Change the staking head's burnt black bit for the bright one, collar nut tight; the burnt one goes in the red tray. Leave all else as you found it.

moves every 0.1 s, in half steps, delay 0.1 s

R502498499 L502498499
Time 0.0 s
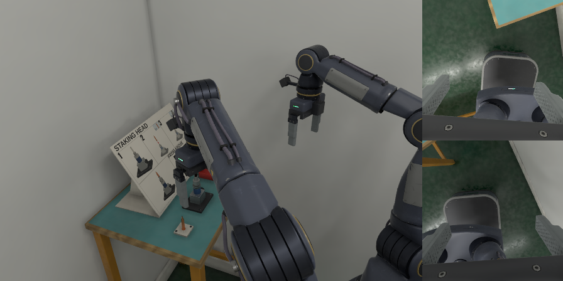C529 R569611447500600500575500566110e622579395 L495612387500600500575500566110e519583318

R502496499 L502496499
R502486499e500486500 L502486499e500486500
R501472497e500472500 L502472499e500472500
R501462497e500462500 L502460499e500462500
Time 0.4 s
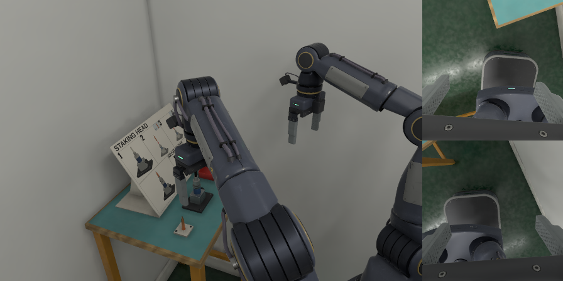C529 R569608447500600500576500566110e622576395 L495609387500600500575500566110e519580318

R502452499e496458501 L501450497e499458503
R502444499e493456500 L501444497e499456506
R502450499e497458499 L502452499e499458503
R502456499e500458500 L502458499e500458500
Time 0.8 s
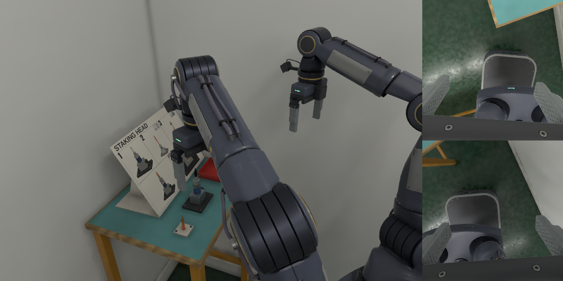C529 R569597447500600500576500566110e621567395 L495598387500600500575500566110e519571319

R503460498e500458500 L502460499e500458500
R501458497e500458500 L502456499e500458500
R501458497e500458500 L503458498e500458500
R502456499e497458499 L502456499e500458500
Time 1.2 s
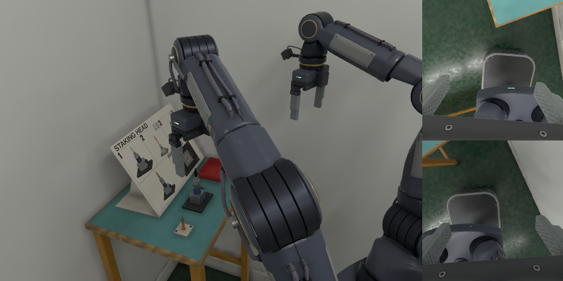C529 R569588447500600500576500566110e621558395 L495589387500600500575500566110e519562319

R502458499e499458498 L502458499e500458500
R502454499e500458500 L502454499e498458501
R503458498e500458500 L502458499e500460500
R503458498e500458500 L502458499e500458500
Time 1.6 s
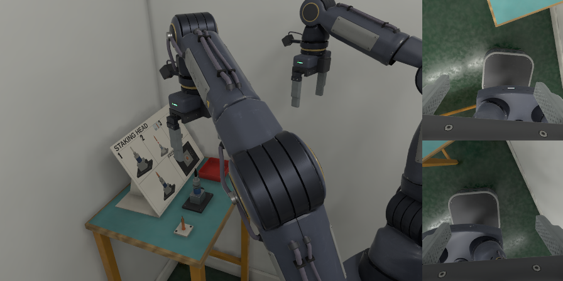C529 R569579447500600500576500566110e621549395 L495580387500600500575500566110e519553319

R501462497e500458500 L502460499e501458497
R502470499e504458499 L502470496e501458494
R502482499e504474499 L502484496e501472494
hold
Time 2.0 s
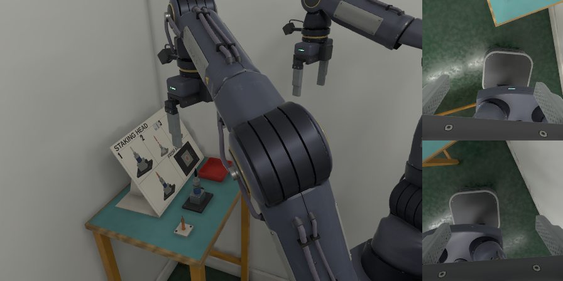C529 R569573447500600500575500566110e622540395 L495574386500600500575500566110e519544318

hold
B501500500
B509504500
B522510500
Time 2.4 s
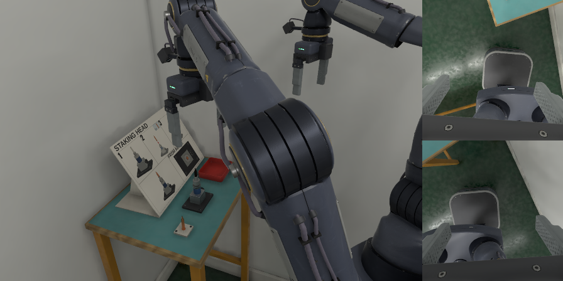C529 R569573447499600500575501566110e621541396 L494574387500600500575500566110e518545319

L494500502 B532515500
B533515500
B525511500
B511505500
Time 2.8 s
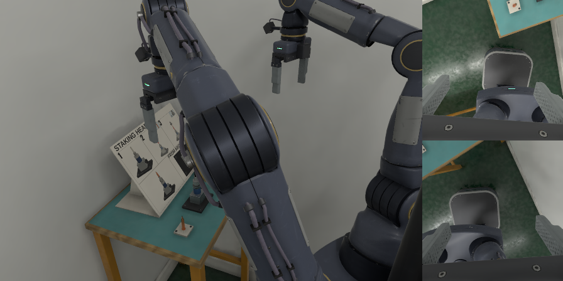C529 R554573454500600500576500566110e608541402 L479575394501600500575500566110e505545325

hold
hold
hold
hold
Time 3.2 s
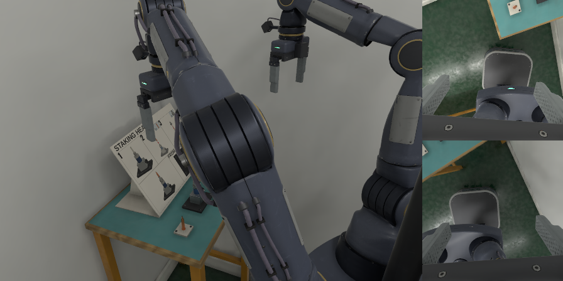C529 R555573453500600500575500566110e608541402 L481574393500600500575500566110e505545325

hold
hold
R501500497500502500460
R486510500500514500460
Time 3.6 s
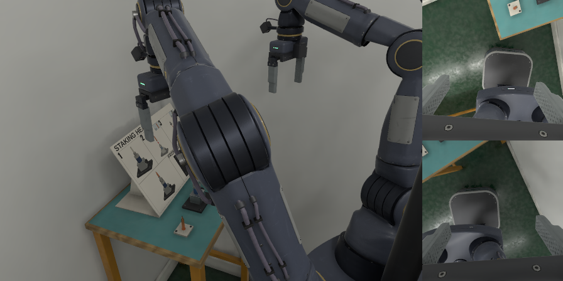C529 R554573453500600500576500565110e607541402 L480574393500600500575500566110e504545325

R465522505500530500460
R442536508500548500500
R426546512500562500460
R416552512501572502460
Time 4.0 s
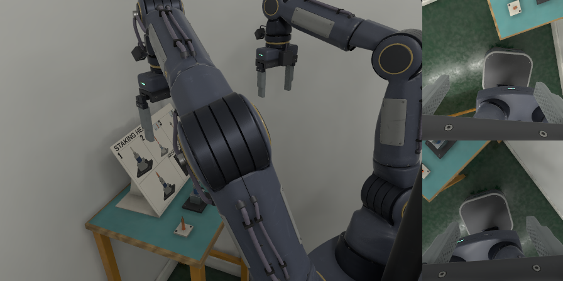C529 R543580455500600499593500537071e595542401 L480574393500600500575500566110e504545325

R411554512501576502473
R410556513501578502500
R413556514501576502500
R411558512501578502500e404546505
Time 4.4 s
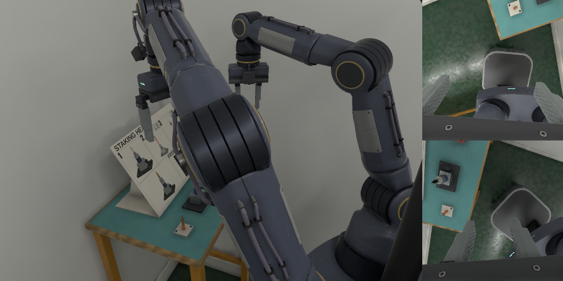C529 R523593459500600500598500481044e575548401 L480574393500600500575500566110e504545325

R411560512500580500500e404554508
R416564512500582500500
R425570510501584502500
R432578510501584502500
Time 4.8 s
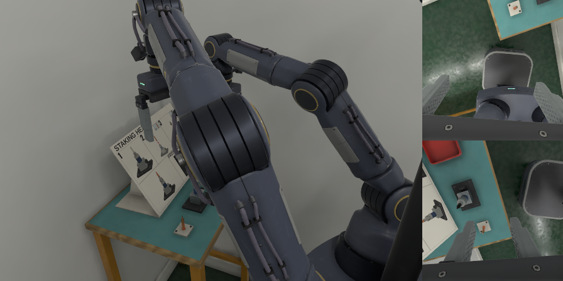C529 R505607461501600499569499428044e556559403 L480574393500600500575500566110e504544325

R441584509501580502500
R450586508501576502500
R458582507501574502500
R469568504501560502500
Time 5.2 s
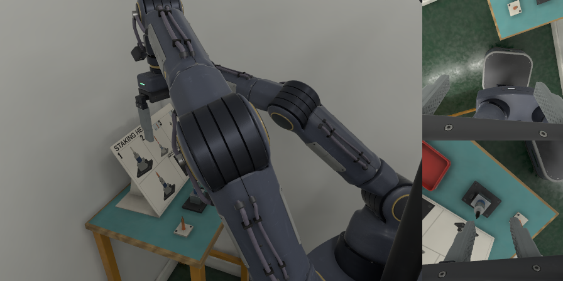C529 R493626463500600499518499402044e545570405 L480574393500600500575500566110e505544325

R481544504501540502500
R493520500501520502500
R499504498
hold
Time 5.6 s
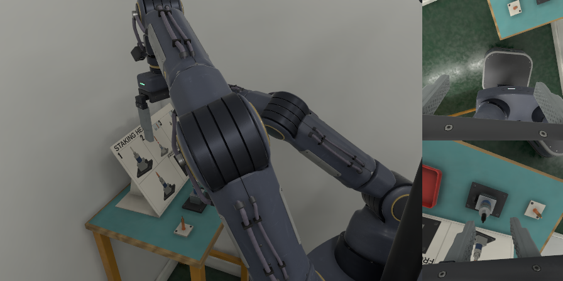C529 R490632464500600500499500400044e543574405 L480574393500600500575500566110e504544325

R502498499500500500500
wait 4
R504496499
hold
hold
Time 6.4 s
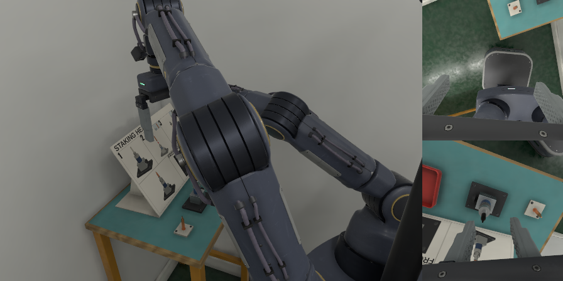C529 R490632464500600500499500400044e543574405 L480574393500600500575500566110e504544325

R503498498
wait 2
R496516505500510500500
R488536511500522500500e480532509
R478558520500536500500
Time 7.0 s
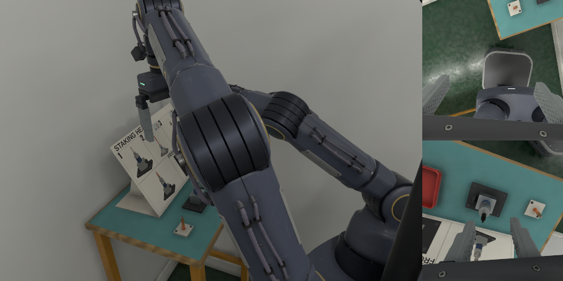C529 R490634464500600500493500400044e541577406 L480574393500600500575500566110e504544325

R473570524501544502492
R478574518501536502500
R490570510501520502500
R498568504500508500500
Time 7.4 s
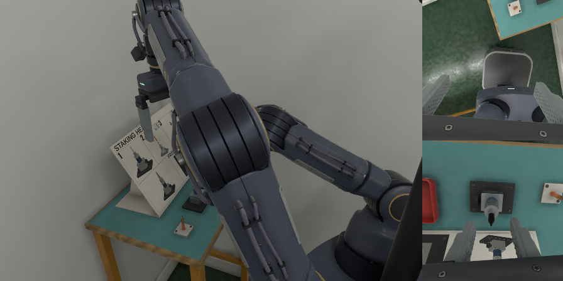C529 R484649468500600500468500405043e536586409 L480574393500600500575500566110e505544325

R501566502
R502556499
R502542499501500502500
R502524499
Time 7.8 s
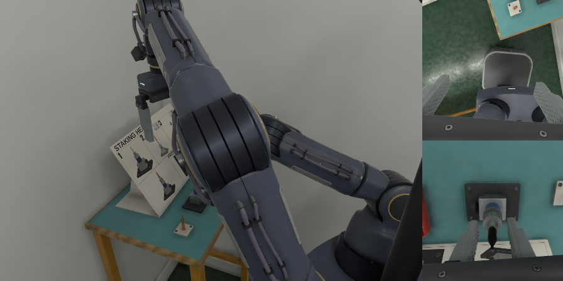C529 R484662469500600500466500406036e534591410 L480574393500600500575500566110e505544325

R502510499500500500479
hold
hold
hold
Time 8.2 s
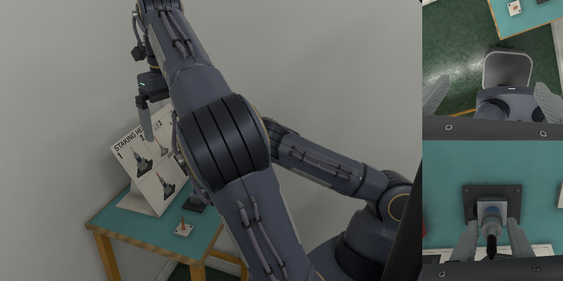C529 R484665469500600500466500406036e533591410 L480574393500600500575500566110e504544325

hold
hold
hold
hold
R503498498500468500500e500502500
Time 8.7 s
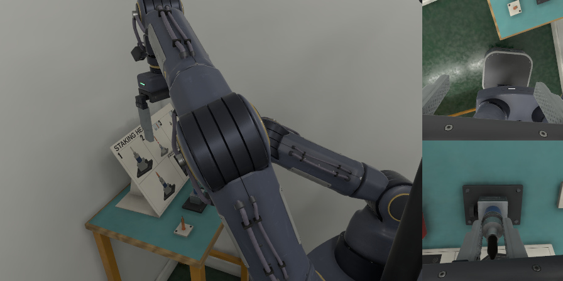C529 R484665469500600500465500406025e533591410 L480574393500600500575500566110e505544325

R503498498500432500500
R503498498500406500500
R503498498500396500500
R502498496500388500500e505492511
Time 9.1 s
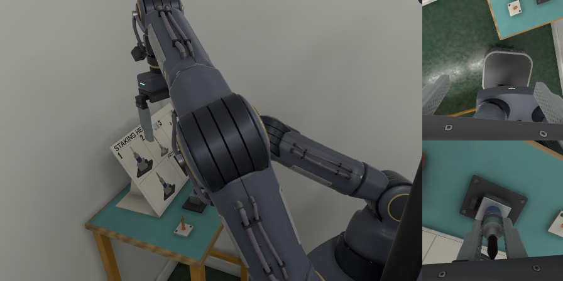C529 R484665469500600501526500403025e535589411 L480574393500600500575500566110e505545325

R502498496500386500500
R502498496499386498500
R502498496499388498500
R502498496497388499500
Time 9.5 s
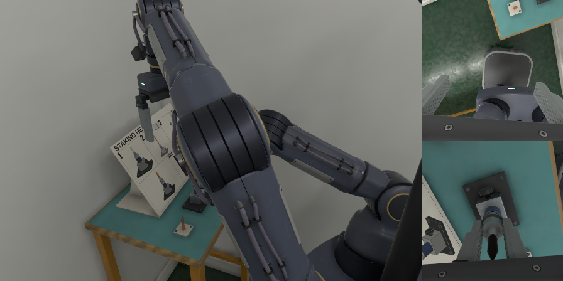C529 R484665469500600501589501455025e537587413 L480574393500600500575500566110e505545325

R504498495497386499500e507494514
R504498495499386498500
R504498495499386498500
R504498495499386498500
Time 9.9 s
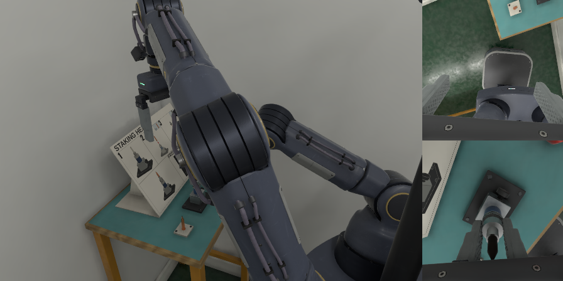C529 R484665469499600501593500536025e539585416 L480574393500600500575500566110e505544325

R504498495499388498500
R505498497499386498500
R505498497499384498500e509500516
R505498497501386497500
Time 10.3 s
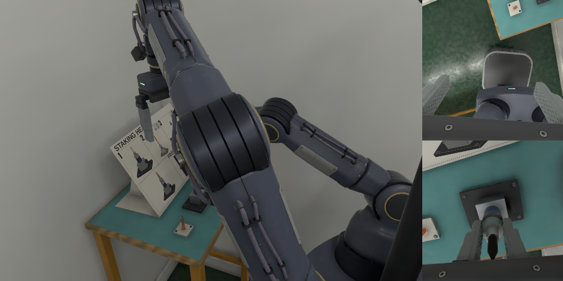C529 R483664469499600500536500593025e542583420 L480574393500600500575500566110e505545325

R505498497501386497500
R505498497501388497500
R505498497501386497500
R505498497499388498500
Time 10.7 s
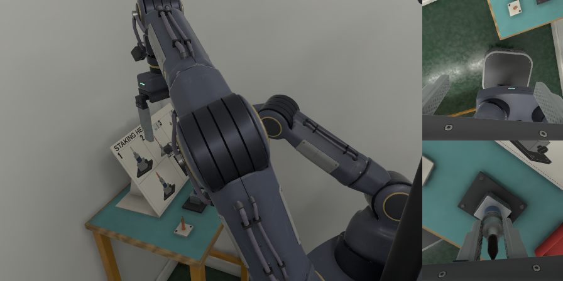C529 R484664469500600500454499589025e544582424 L480574393500600500575500566110e505545325

R506498498499388498500
R506498498499388498500e509502516
R504498499499388498500
R504498499499388498500
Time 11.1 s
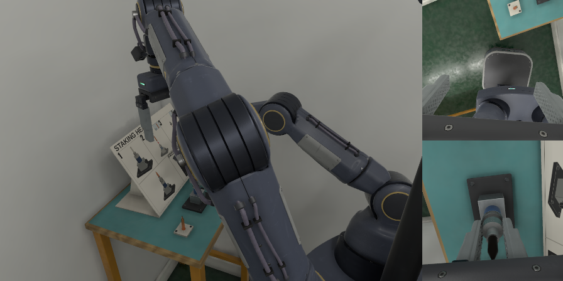C529 R484664469500600500403499526025e547581428 L480574393500600500575500566110e505545325

R504498499499390498500
R504498499499404498500
R503498498500420500500
R503498498500454500500
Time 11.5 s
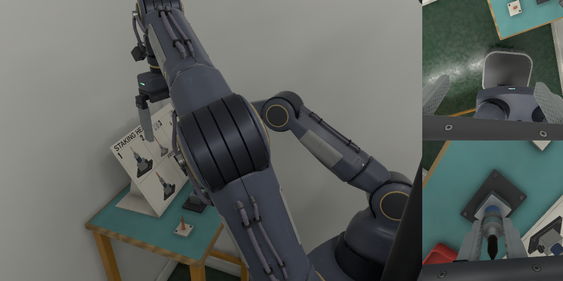C529 R484664469500600500410500456025e549582432 L480574393500600500575500566110e505545325

R503498498500484500500
hold
hold
R503498498500502500511
R503498498500510500500
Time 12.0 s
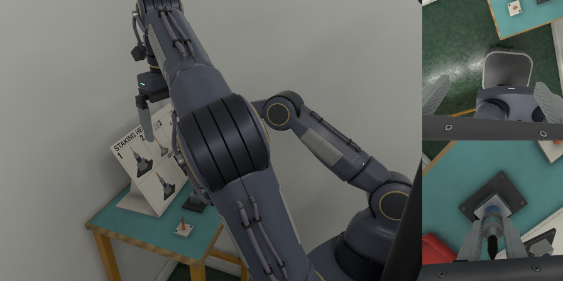C529 R484664469499600500414500449025e549582432 L480574393500600500575500566110e505545325

R504498499500536500500e490502490
R504498499500566500500
R502498499500588500500
R502500499500602500500
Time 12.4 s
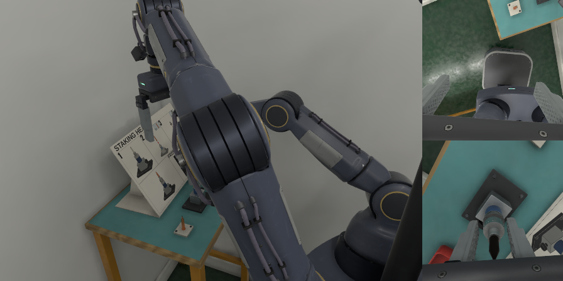C529 R484664469500600500400500491036e548581429 L480574393500600500575500566110e505545325

R502498499500608500500
R502498499500612500500
R502498499500614500500
R502498499500610500500e482506478
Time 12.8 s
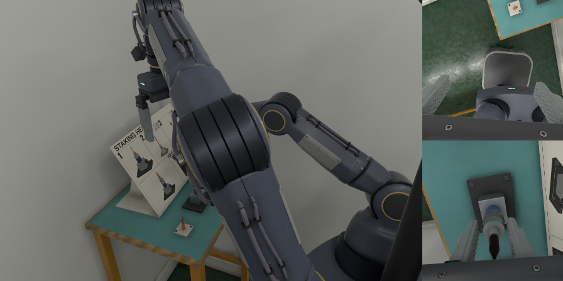C529 R484664469500600500426500567036e546582426 L480574393500600500575500566110e504545325

R503498501500610500500
R500498500503612501500
R503500501502610499500
R502500499500610500500
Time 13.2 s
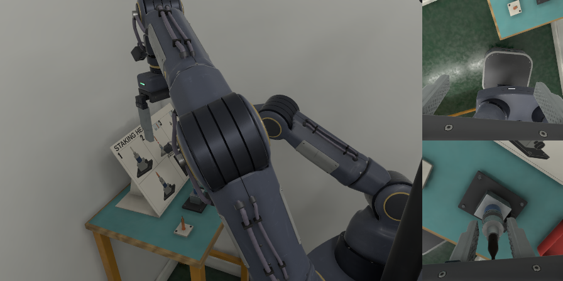C529 R484664469500600500499500600036e543583422 L480574393500600500575500566110e504544325

R502498499501612502500
R502498499501610502500
R503498498500610500500e486512483
R503498501498612501500
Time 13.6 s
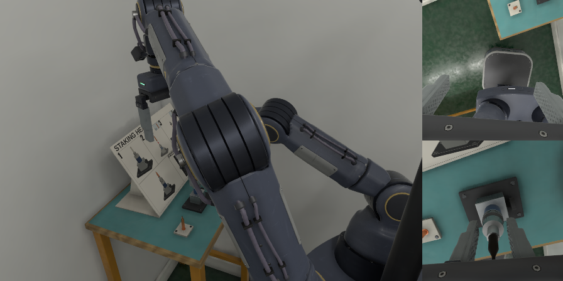C529 R484664469500600500573499568036e540584418 L480574393500600500575500566110e504544325

R502498499501610502500
R502498499501610502500
R502500499500610500500e487516485
R503500501500610500500
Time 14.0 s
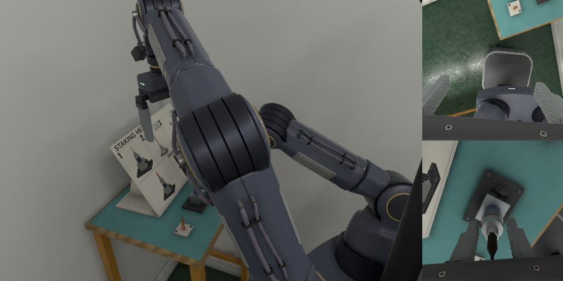C529 R484664469500600500600500493036e538586415 L480574393500600500575500566110e505544325

R502498499500612500500
R503498498501610502500
R503498501501612502500
R503498501500612500500e488520489
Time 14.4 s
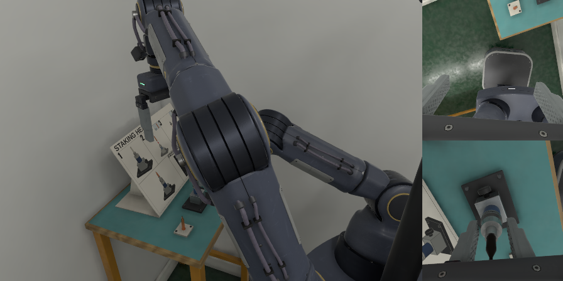C529 R484664469500600500561500421036e536588412 L480574393500600500575500566110e505544325

R502498499500610500500
R502500499501608502484
R503498501501596502500
R502498499500578500500
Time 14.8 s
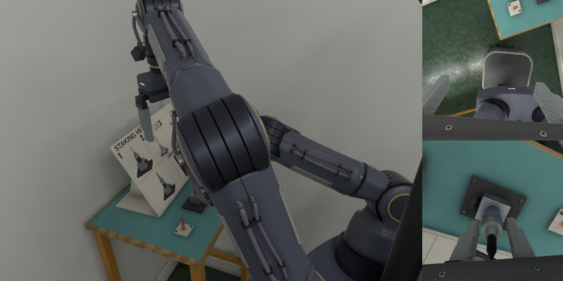C529 R484664469500600500488500401026e534591410 L480574393500600500575500566110e504545325

R502498499500548500500
R503498498500514500500
R503498498500472500494
R503498498500438500500e502498506
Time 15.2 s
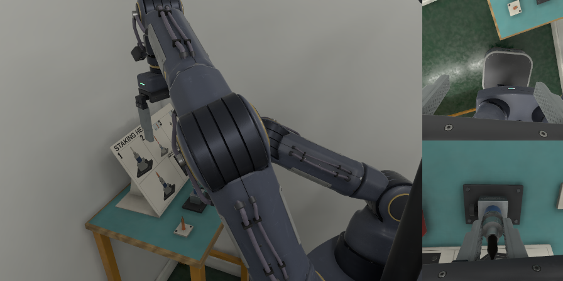C529 R484664469500600500475500403025e534591410 L480574393500600500575500566110e504545325

R503498498500410500500
R503498498500394500500
R503498498500386500500
R503498498499388498500e506494513
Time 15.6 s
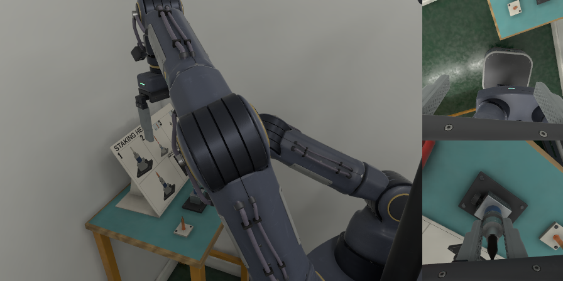C529 R484664469500600501546501411025e535588411 L480574393500600500575500566110e504545325

R503498498499386498500
R502498496499386498500
R502498496497388499500
R502498496497388499500e509496516
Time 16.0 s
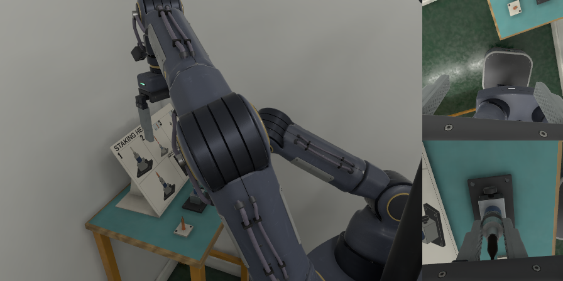C529 R484664469500600501597501475025e537586414 L480574393500600500575500566110e505544325

R505498497499388498500
R505498497499386498500
R505498497499386498500
R505498497499388498500
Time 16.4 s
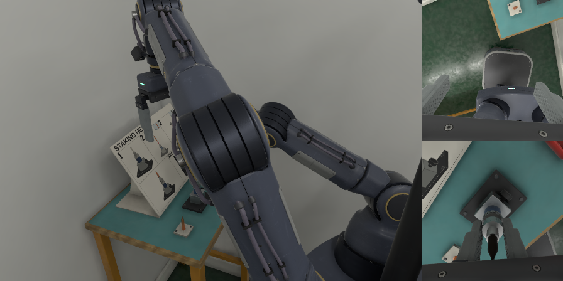C529 R484664469499600501584500554025e540584417 L480574393500600500575500566110e505545325

R505498497499384498500
R505498497499386498500e507500514
R505498497499386498500
R505498497499386498500
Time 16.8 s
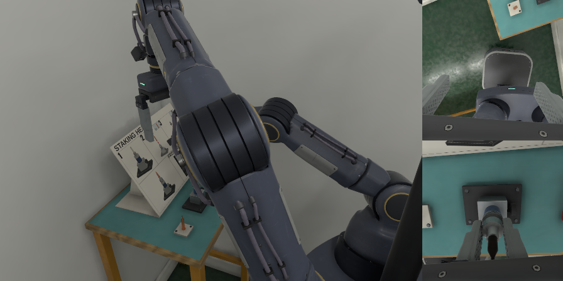C529 R484664469499600500515500599025e542583421 L480574393500600500575500566110e505545325

R505498497499388498500
R506498498499386498500
R506498498500386500500
R506498498500388500500
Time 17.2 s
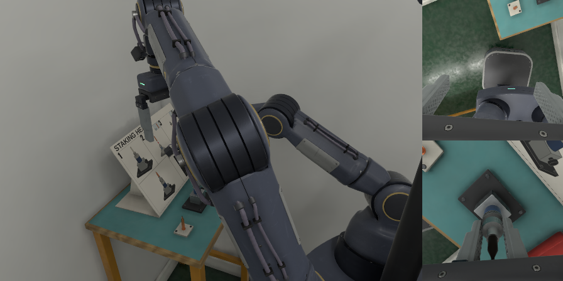C529 R484664469499600500437499578025e545582425 L480574393500600500575500566110e505545325

R504498499499388498500e506504515
R504498499499386498500
R504498499500386500500
R504498499500392500500
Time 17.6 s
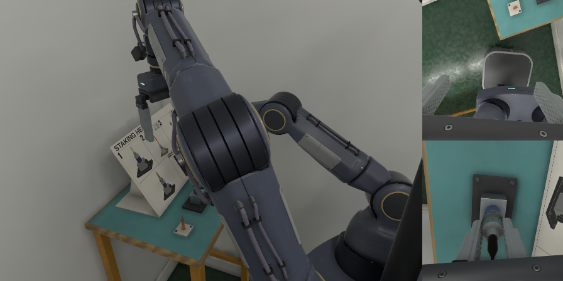C529 R484664469500600500400500506025e547581428 L480574393500600500575500566110e505544325

R504498499500400500500
R504498499500418500500
R504498499500454500500
hold
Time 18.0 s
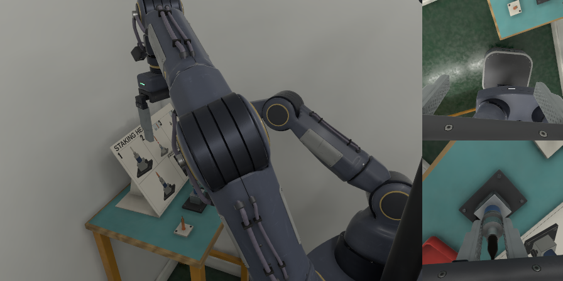C529 R484664469499600500414500450025e549581432 L480574393500600500575500566110e505545325

hold
hold
R503498498500502500511
R503498498500510500500
R503498498500536500500
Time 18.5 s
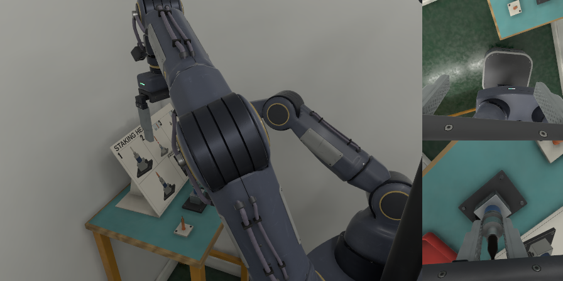C529 R484664469500600500413500451028e549581432 L480574393500600500575500566110e505544325

R502498499500566500500
R503500501500590500500e485504481
R503500501500604500500
R502498499500612500500
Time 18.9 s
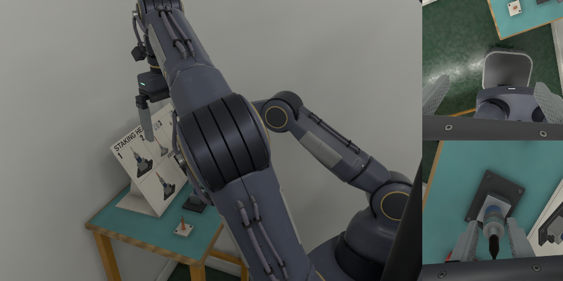C529 R484664469500600500401500511036e547581428 L480574393500600500575500566110e504545325

R502498499500610500500
R502498499500610500500
R502498499500612500500
R502498499500610500500
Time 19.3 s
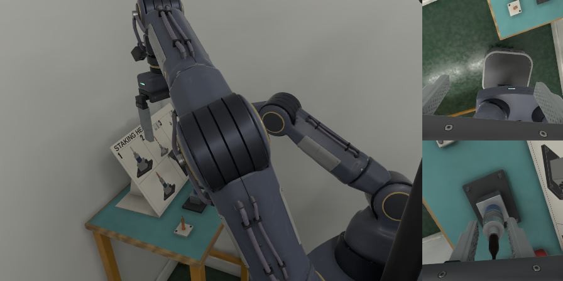C529 R484664469500600500441500580036e545582425 L480574393500600500575500566110e504545325

R502498499502612499500e482508478
R502498499500612500500
R502498499501610502500
R503500501500612500500
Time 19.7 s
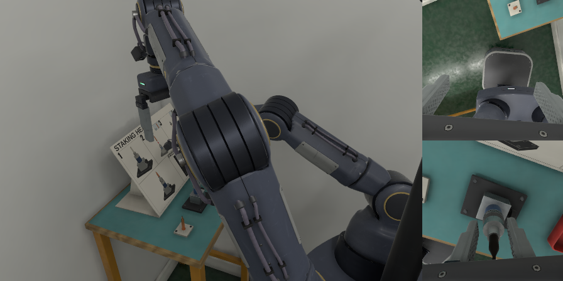C529 R484664469500600500520500598036e542582421 L480574393500600500575500566110e505544325

R502498499500610500500
R502498499500610500500e486514483
R503498498500610500500
R502500499501610502500
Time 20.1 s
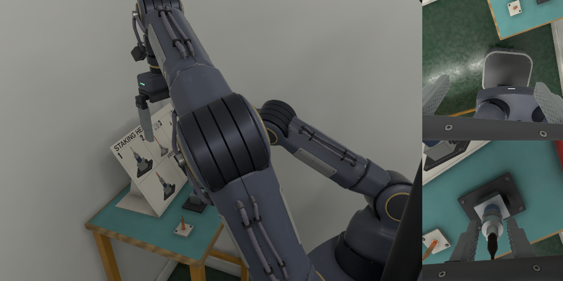C529 R484664469500600500585500552036e539585417 L480574393500600500575500566110e504545325

R503498501501612502500
R503498501500610500500
R502498499500610500500e485516486
R502500499500610500500
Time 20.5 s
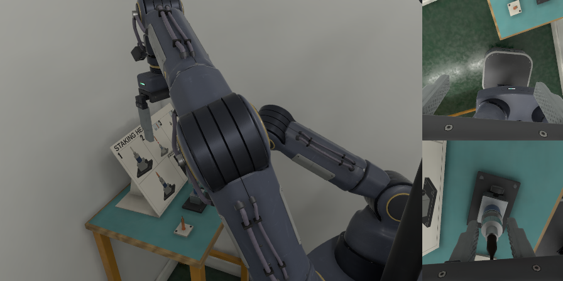C529 R484664469500600500596500472036e537586414 L480574393500600500575500566110e504544325

R503500498501610502500
R503498501501610502500
R502496499500610500500
R502498499500610500500e488520489
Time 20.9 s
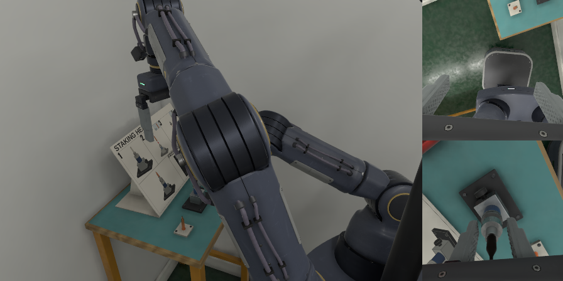C529 R484664469500600500543500410036e535589412 L480574393500600500575500566110e504544325

R502500499501608502484
R502500499501598502500
R503498501500580500500
R503498501500548500500 L503500501
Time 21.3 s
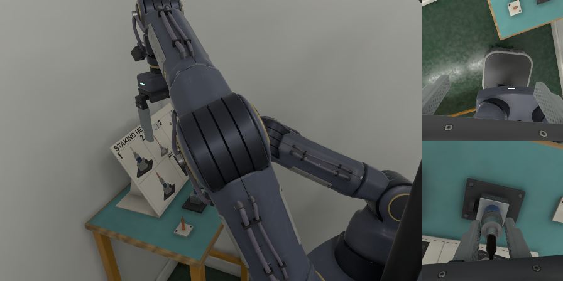C529 R484664469500600500474500403025e533591409 L480574393500600500575500566110e505545325

R503498498500514500500
R503498498500474500500
R503498498500438500494
R503498498500410500500e505496507
